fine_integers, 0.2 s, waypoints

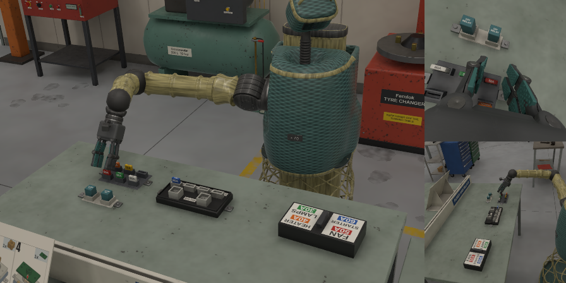R 671 -579 70, 58 -6 -81, -10 -99 0, 43. Base. Camera 2070 420 1049, -81 -34 -48, -35 93 -5
67146,-57890,7026,29535,-1535,9602,4305,0,0,0

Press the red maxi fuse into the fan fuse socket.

67234,-57912,6653,29528,-1525,9600,4305,-3,0,-1
